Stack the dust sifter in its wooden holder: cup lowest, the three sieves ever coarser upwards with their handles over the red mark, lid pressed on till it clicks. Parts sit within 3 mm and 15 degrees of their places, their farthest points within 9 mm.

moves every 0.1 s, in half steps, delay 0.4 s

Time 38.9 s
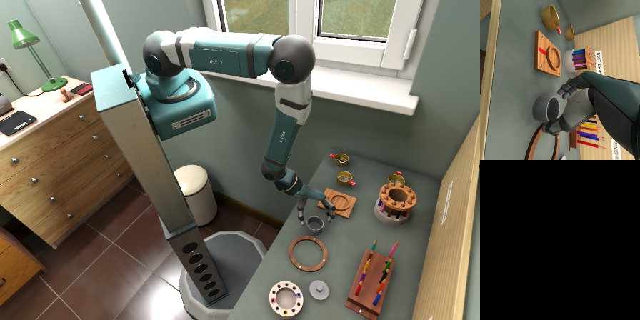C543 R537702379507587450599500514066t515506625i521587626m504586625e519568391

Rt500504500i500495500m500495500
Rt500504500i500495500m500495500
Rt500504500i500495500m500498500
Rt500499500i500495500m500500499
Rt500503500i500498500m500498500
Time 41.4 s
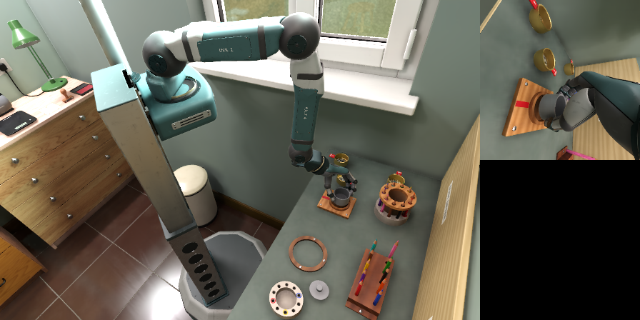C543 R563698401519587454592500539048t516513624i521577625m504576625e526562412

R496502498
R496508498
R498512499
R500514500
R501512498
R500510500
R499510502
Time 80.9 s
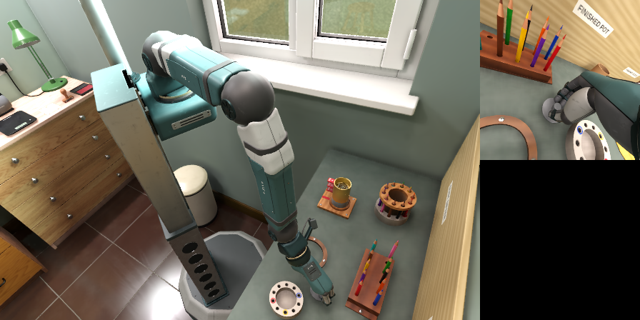C543 R531705326512599507547500412016t515531625i521563625m504561625e495568361

Rt500505499i500499500m500498499
Rt501510497i500498499m500497499
Rt501514496i500496498m500495498
R500498500t501513496i500494498
R502486501
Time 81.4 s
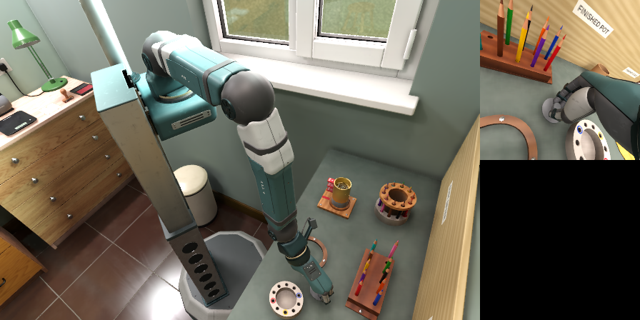C543 R530705326512599507547500412013t515531625i521559626m504559626e495568361

R503472503500498500500
R508454512498496499500
R513440525496494498500
R521424542492490494500
R527418556489488491500
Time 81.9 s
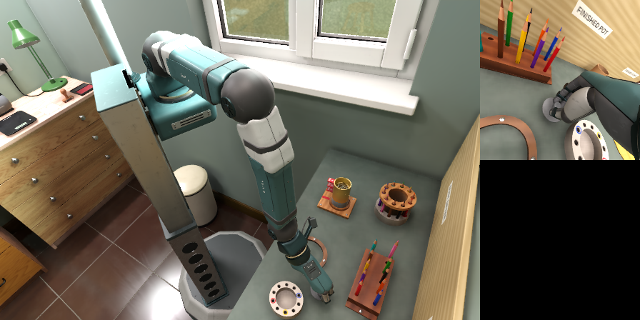C543 R531703327512599507547500412010t516535624i521560625m504558626e495567361

R533420568487486485500
R536424575483484484500
R539436583484480482500
R542448591486478483500
R546466597493478490500
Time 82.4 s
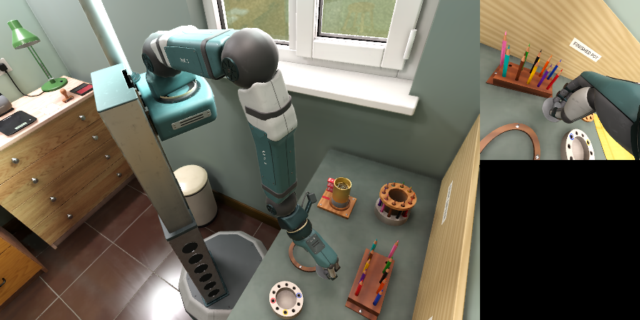C543 R536683338519598500555489417010t516535624i521560625m504558626e500548368

R549480601501476498500
R550490604507474510500
R550494604511474516500
R549494605513474521500
R547490605513474521500
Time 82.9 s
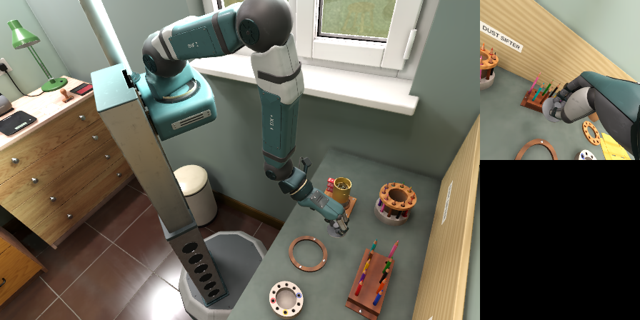C543 R547671361529596496568476430010t516535624i521560625m504558626e508540382

R542488602509474519500
R536492595507476514500
R529504577505482509500
R523516556502488505500
R512524532501492503500
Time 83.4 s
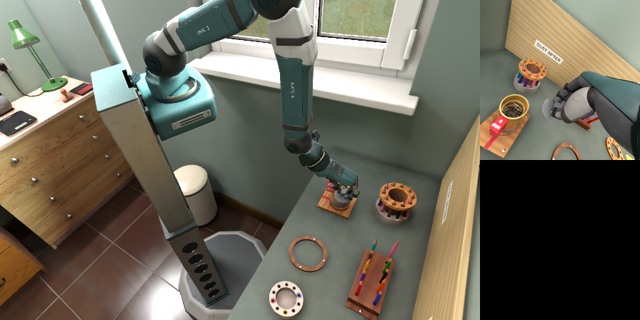C543 R558669388512599510585495447010t516535624i521560625m504558626e514532399

R505522513
R503512503
R499504502
hold
hold
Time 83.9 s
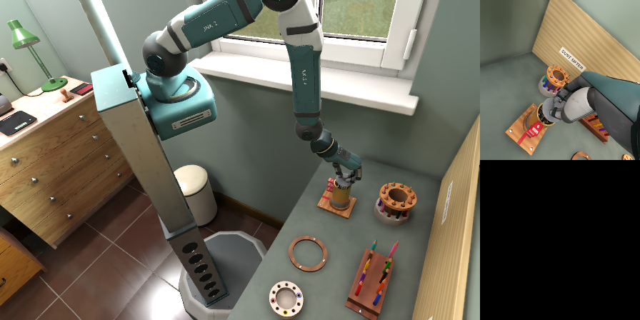C543 R563673400506599512590500456010t516535624i521560625m504558626e517534407

R497502501
R495504502
R495508502
R497510501
R500512500
R500510500
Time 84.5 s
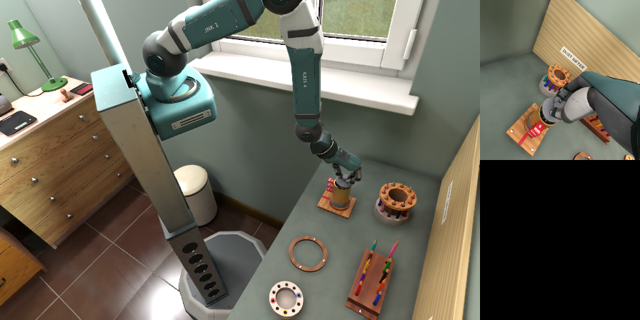C543 R563674400506599512590500456010t516535624i521560625m504558626e518535407

R502506501
Rt501510497i499493497
R502502501
R503502499
hold
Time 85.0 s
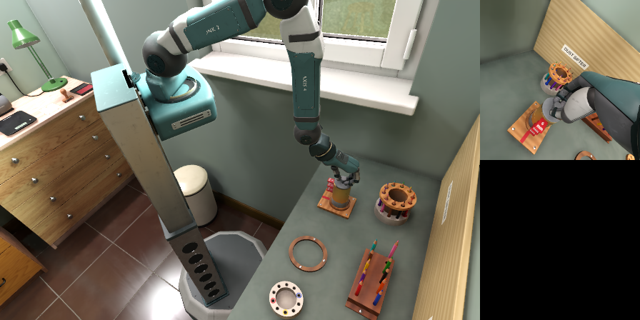C543 R562676400506599512590500456010t516535624i521560625m504558626e519538407

hold
hold
R501504503
R501510503
R499518502
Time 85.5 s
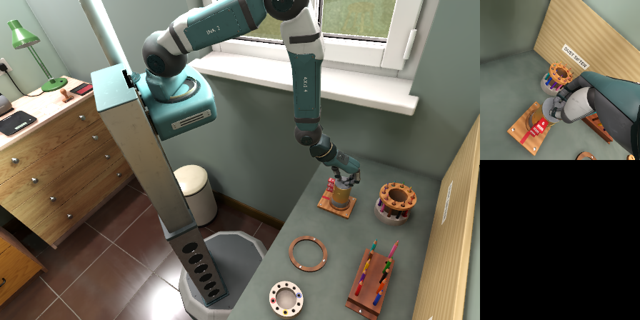C543 R563677400506599512590500456010t516534624i521559625m504558625e519538407

R499524502
R499528502t500513496i500495499
R499534502
R499538502
R499542502
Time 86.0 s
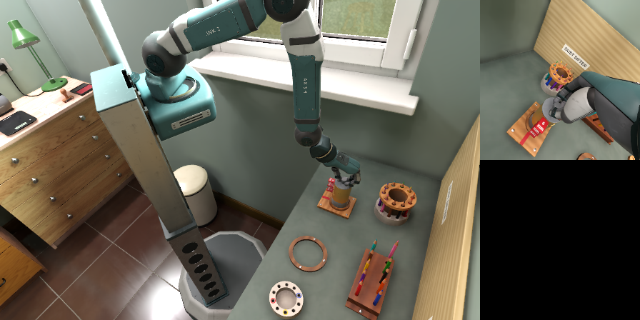C543 R563677400507599512590499456010t516533625i521559624m504557624e519539407

hold
hold
R499534502
R499524502
R499514502
R497506501
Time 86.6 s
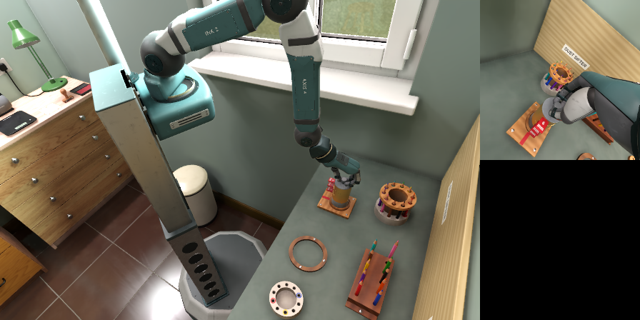C543 R563678400507599512590499456010t516533624i521558625m504557624e520540406

R498500504
R498496504
R501494503
R501492503t500511497m500495498
hold
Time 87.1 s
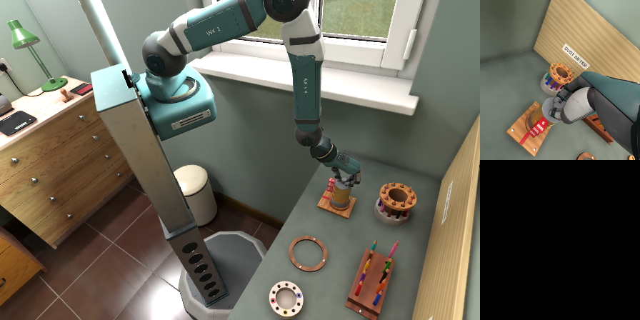C543 R563677400506599512590500456010t516534624i521559625m504557624e519539406

R500498500500500500500
hold
hold
R498506499
R497510501
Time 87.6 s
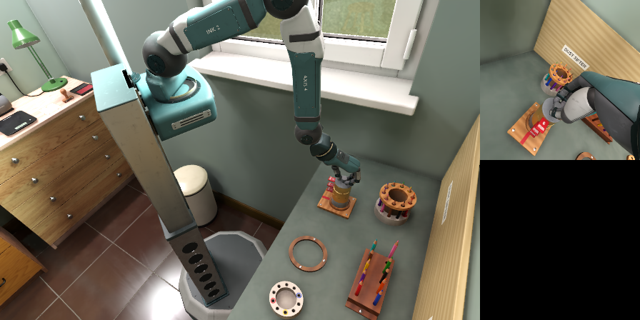C543 R563676401506599513590500456010t516534624i521560625m504558625e519537407

R500508500
R500506500
hold
hold
R499502502t500506499i500497499m500497499
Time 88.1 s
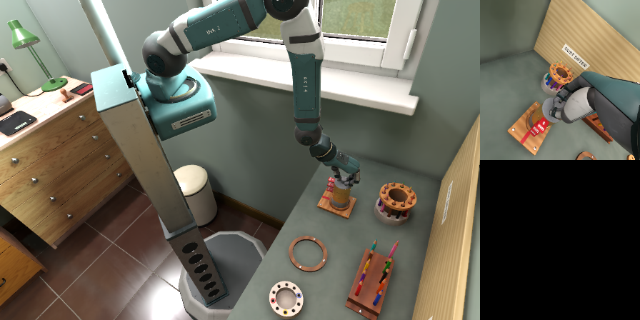C543 R563677401506599512590500456010t516534624i521559625m504558625e519538407

R499500502t499500500i500500501m500500501
R500496500t500498500i500502500m500502500
R498488499t500496500i500504500m500504500
R489474500501504498500t500490499i500511499m500513499
R477464496503508497500t500479499i500522499m500519499
R465462495510516493500t500479500i500520500m501522500
R458464492514526489500t500485500
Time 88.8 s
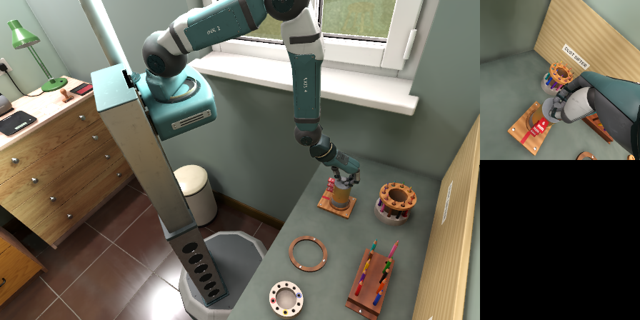C543 R562677400506599512590500456013t516532625i521561626m503559626e519537407

R458468492517530486500
R459472493517530486500
R459478493517530486500i500501500
R458478492518530484500
R455478493518530484500
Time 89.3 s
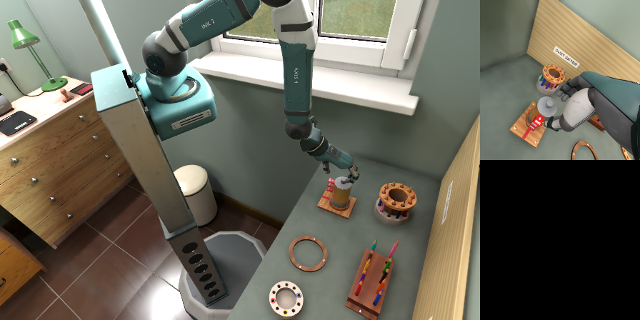C543 R555667399515597518583498444058t515510625i521583625m504583625e514529405

R457478494517528486500
R463482494514522489500
R473486497508514493500
R486492498504508495500
hold
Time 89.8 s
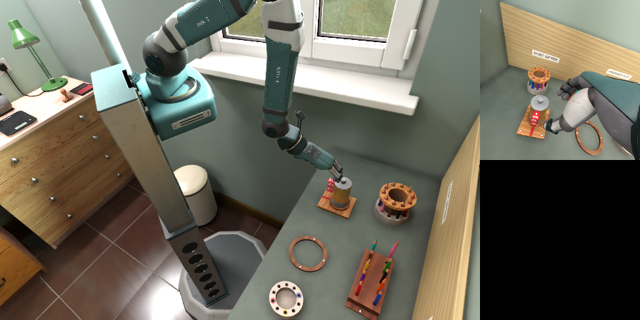C543 R545661398534590527564499423061t515509624i521584625m504584625e512527401

R498502499500500500500
hold
R500500500
hold
hold
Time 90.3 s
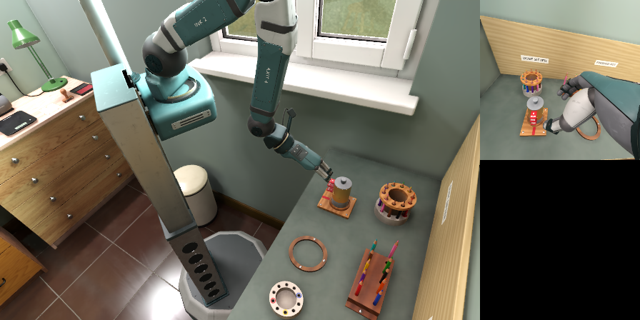C543 R540658397542586528556500417061t515509624i521584625m504584625e511527400

hold
hold
hold
hold
hold
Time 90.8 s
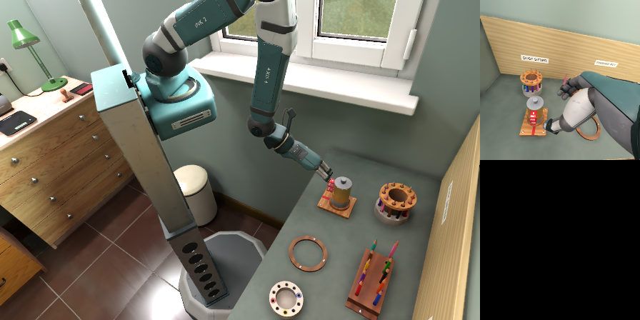C543 R540658397542586528556500417061t515509624i521584625m504584625e511527400

hold
hold
hold
hold
hold
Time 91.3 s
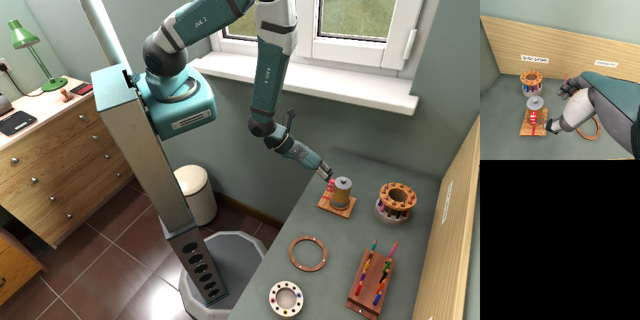C543 R540658397541587528556500417061t515509624i521584625m504584625e511527400

done
